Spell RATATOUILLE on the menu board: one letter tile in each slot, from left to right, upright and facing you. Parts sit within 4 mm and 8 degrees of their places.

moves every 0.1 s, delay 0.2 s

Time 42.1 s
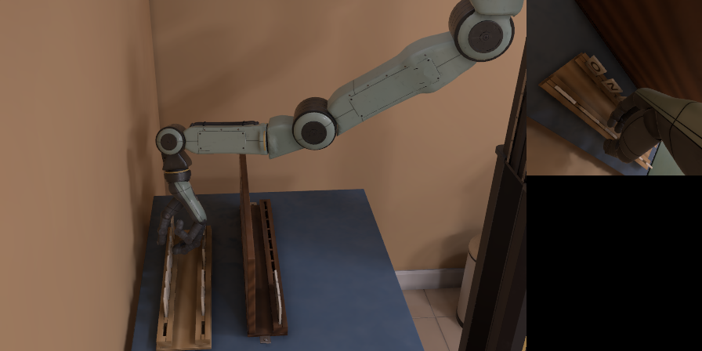C530 R442746585449578464585552493020t520536648i531576650m508575650r487548580e529666594

R503503500t500503500i500496500m500495500
R503501500t500503500i500496500m500495500
Rt500504500i500496500m500495500
Ri500496500m500495500
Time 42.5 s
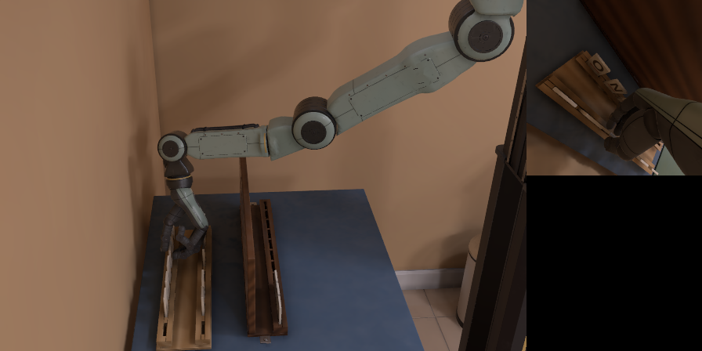C530 R443749585449578464585552493011t520540648i531571650m508569650r487548580e530667594

R501500500t500501500i500496500m500499500
R501499500i500499500
R502492500t500505498i499499499m500497498
R502483500t500509498i499498499m500495498r500500497
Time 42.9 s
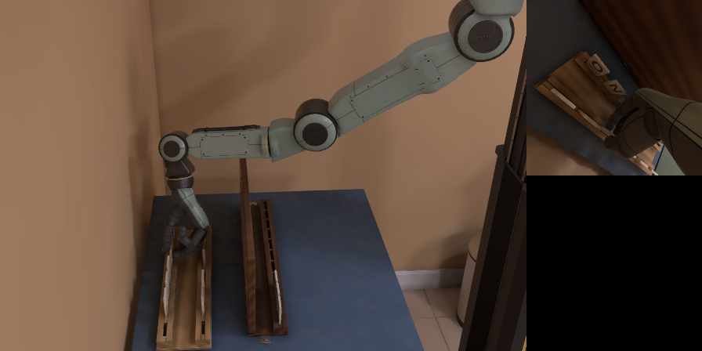C530 R444749585449578464585552493007t520541649i531568650m508566650r487548580e530668594

R500474500501500501500t501510497i499496498m500494497r500500496
R497468500501498502500
R497469499502492507500i499495498r500500496
R498472498504486512500i499496499
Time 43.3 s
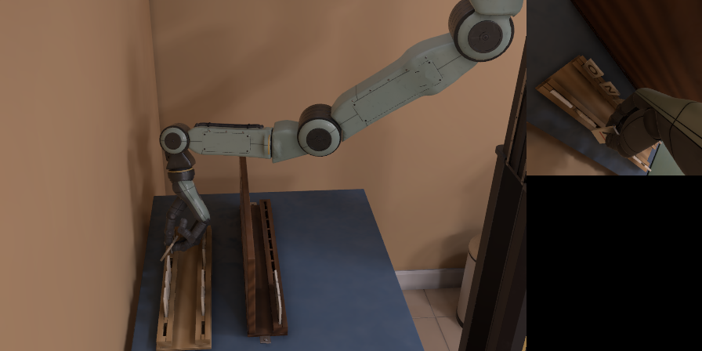C530 R444740585449578464585553494001t520545648i530567649m508564649r487548576e533671594

R501476497505482514500r500500497
R505477497507479515500t500507498m499496499r500501497
R511478497510477515500
R514478497512476515500r500501497
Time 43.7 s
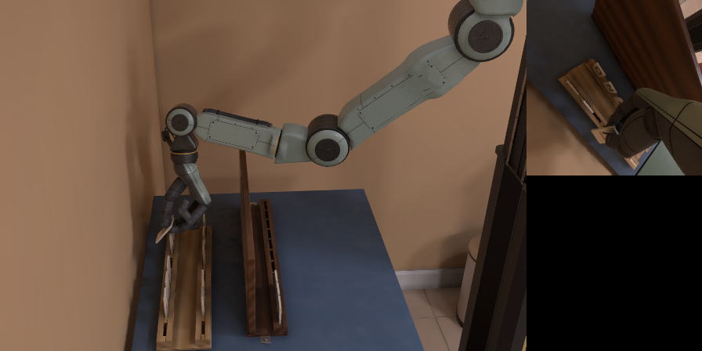C530 R443727584444571457573567516001t520545648i530567649m509564649r487548573e540680592

R516478497513476514500
R519479497514475513500r500501497
R521479497515475512500
R522478497516476512500
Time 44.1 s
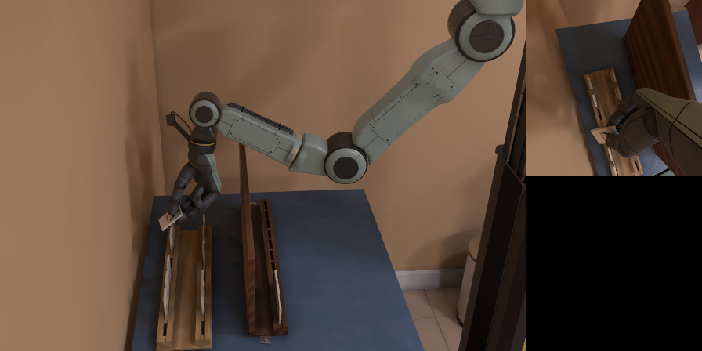C530 R450717583446567449544574551001t520545648i530566649m508564650r487550569e551689588

R523477496517477511500r500502499
R525477495518477510500
R527477495520478509500
R529477496521478508500
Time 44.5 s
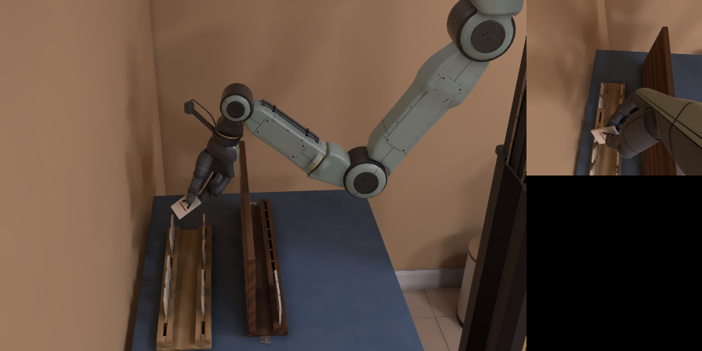C530 R461707581453572449508561578001t520545648i530566649m508564650r487551567e562696585

R530476495521478507500
R531477495522479506500
R533478494523480505500
R534480493524480503500
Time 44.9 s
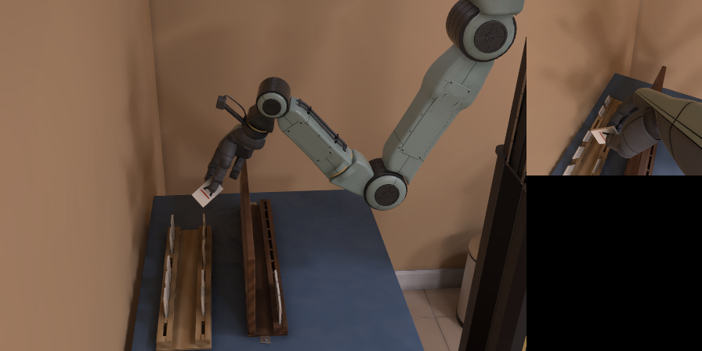C530 R474696580459582459473532591001t520545648i530566649m508564650r487552567e573701581

R534483493524480501500
R534488493524480500500
R533494493524480498500
R531502493523480495500
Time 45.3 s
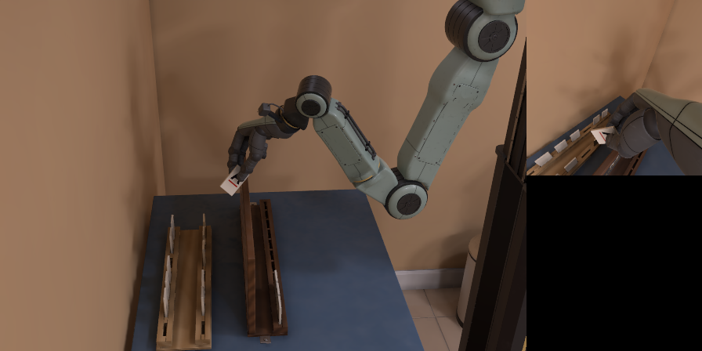C530 R490688578465591479445498583001t520545648i530566649m508564650r487552567e585705579

R527511492522480493500
R523521492521479492500
R519529492520478491500
R517536492519477491500
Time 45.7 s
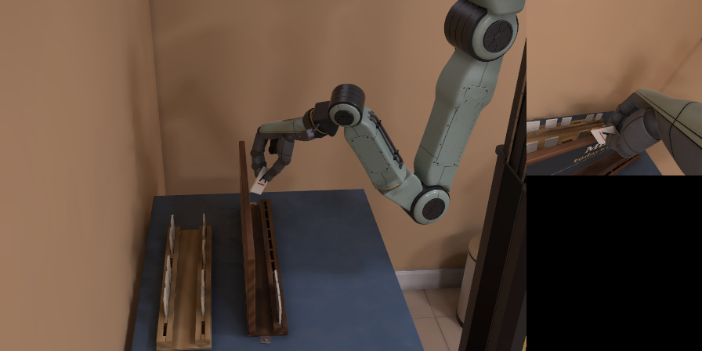C530 R504691576475597504421477557001t520545648i530566649m508564650r487552567e599708580

R514543492517476491500
R511551491515476491500
R507556490512478492500
R501559490509481493500
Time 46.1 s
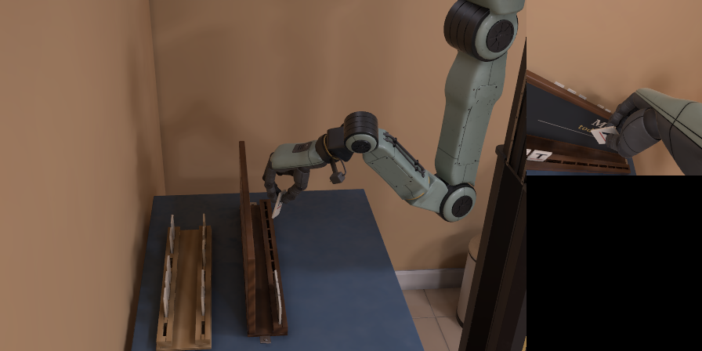C530 R511708574483595525404478519001t520545648i530566649m508564650r487552567e616709587

R497555491505486495500
R494547493502491498500
R492537494500496500500
R492526495499499500500
